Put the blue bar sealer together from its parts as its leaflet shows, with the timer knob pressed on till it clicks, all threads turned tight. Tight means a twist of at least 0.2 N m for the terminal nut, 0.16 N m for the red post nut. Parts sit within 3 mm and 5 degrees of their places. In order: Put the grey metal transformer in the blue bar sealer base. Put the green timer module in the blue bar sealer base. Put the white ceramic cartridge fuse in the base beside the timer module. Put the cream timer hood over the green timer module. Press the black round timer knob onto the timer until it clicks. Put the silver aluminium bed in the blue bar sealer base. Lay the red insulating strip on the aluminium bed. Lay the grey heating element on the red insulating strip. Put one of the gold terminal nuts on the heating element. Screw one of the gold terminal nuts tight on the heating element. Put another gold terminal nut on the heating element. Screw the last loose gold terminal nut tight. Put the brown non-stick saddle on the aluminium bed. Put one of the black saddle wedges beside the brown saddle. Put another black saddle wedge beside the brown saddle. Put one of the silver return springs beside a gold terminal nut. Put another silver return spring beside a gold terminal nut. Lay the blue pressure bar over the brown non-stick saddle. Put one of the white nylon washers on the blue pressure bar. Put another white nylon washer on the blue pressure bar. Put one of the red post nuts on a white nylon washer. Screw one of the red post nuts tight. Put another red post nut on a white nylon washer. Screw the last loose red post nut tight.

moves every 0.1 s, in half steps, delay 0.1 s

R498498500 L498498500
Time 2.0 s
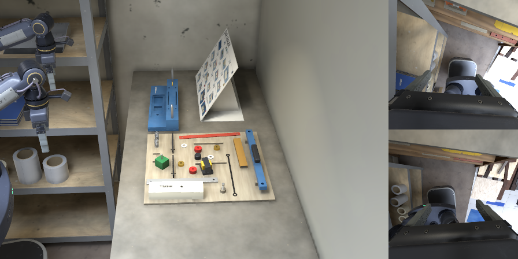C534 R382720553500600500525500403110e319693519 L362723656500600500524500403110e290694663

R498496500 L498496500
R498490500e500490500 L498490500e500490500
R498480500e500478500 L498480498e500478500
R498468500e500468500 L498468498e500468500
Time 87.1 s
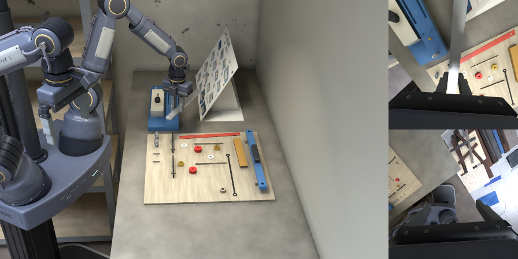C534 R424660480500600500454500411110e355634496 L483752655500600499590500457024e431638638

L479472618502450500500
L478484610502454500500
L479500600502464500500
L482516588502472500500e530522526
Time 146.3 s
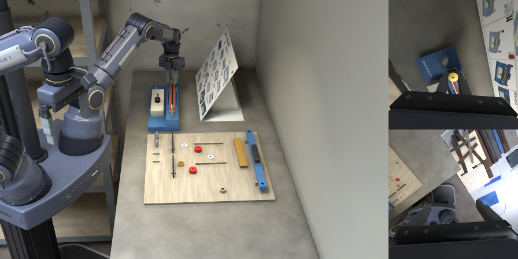C534 R424660480500600500454500411110e355634496 L475768736500600500588500452022e447674672

L498498500500622500500
L498498498500622500500
L498498498500622498500
L498498498500624498500
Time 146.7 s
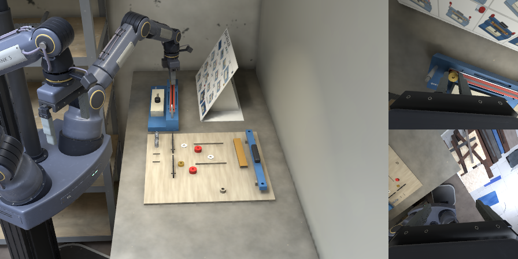C534 R424660480500600500454500411110e355634496 L475768736500600500519500402022e443673675

L498498498500622500500
L498496498500620500500
L498496498500622500500
L498496498500620500500
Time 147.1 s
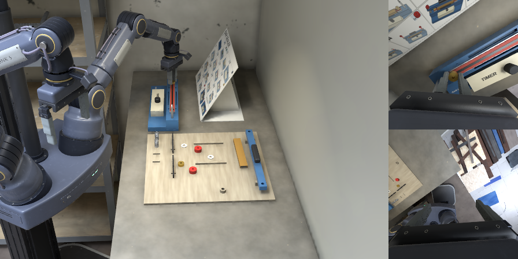C534 R424660481500600500454500411110e355634496 L475768737500600500434500425022e439673677

L498496498500620498500
L498496498500622498500
L498496498500614500510
L498496498500586500509
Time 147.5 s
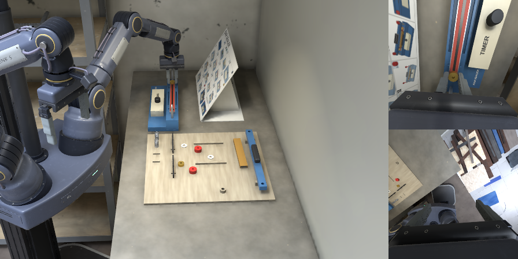C534 R424660480500600500454500411110e355634496 L475768737500600500400500503022e435673679

L498496498500550498500
L498498498500524498500
hold
hold
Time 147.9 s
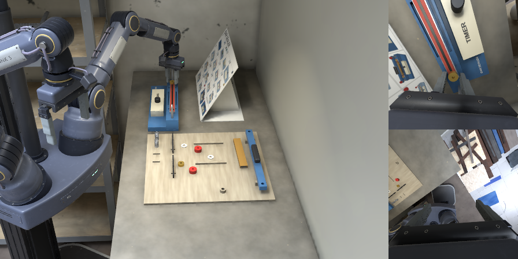C534 R424660480500600500454500411110e355634496 L475768736500600500411500545031e433673681

L498498500
hold
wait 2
L498498498500458500500
L498498498500416500500
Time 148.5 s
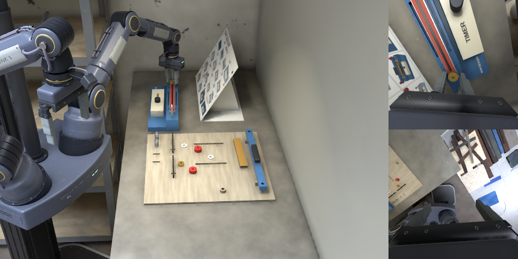C534 R424660480500600500454500411110e355634496 L475768737500600500411500546031e433673681

L498498498500400500500
L498500500500400500500
L498500500500400500500
L498498500500398500500
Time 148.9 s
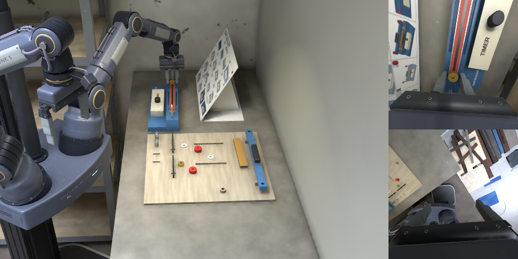C534 R424660480500600500454500411110e355634496 L475768736500600500402500481031e436673679

L498496498500400500500
L500498498500400500500
L498498498500400500500
L498498498500398500500
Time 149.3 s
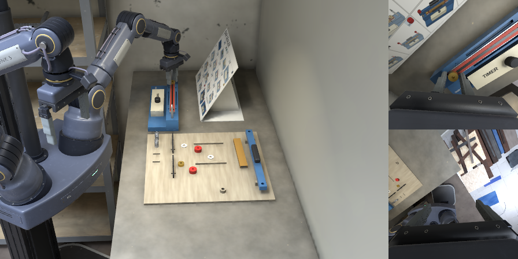C534 R424660480500600500454500411110e355634496 L475768737500600500441500420031e440673677

L498498500500400500500
L498498500500404500480
L498498498500424500500
L496498498500452500500
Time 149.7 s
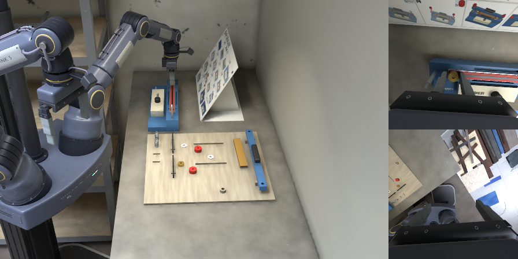C534 R424660480500600500454500411110e355634496 L475768737500600500510500400031e443673675

L498498498500478498500
hold
hold
hold
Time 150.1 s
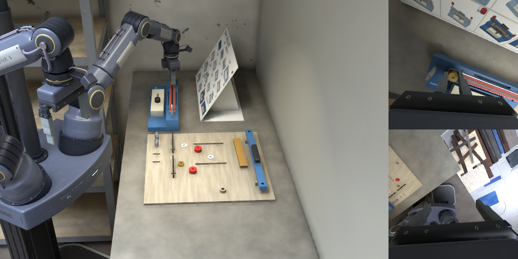C534 R424660480500600500454500411110e355634496 L475768736500600500532500405023e444673674

hold
L498498500500540500500
L498498500500578500500
L498498498500596500500
L498498498500596500500
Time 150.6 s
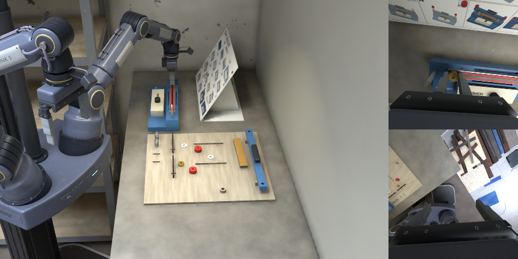C534 R424660480500600500454500411110e355634496 L475768737500600500497500400024e443673675

L498498498500598500500
L498498498500594500500
L498498498500580500500
L496498500502564500500
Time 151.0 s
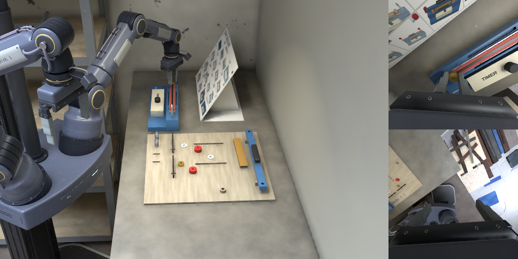C534 R424660480500600500454500411110e355634496 L475768736500600500435500424023e440673677

L498498500500540500500
L498498498500516500500
hold
hold
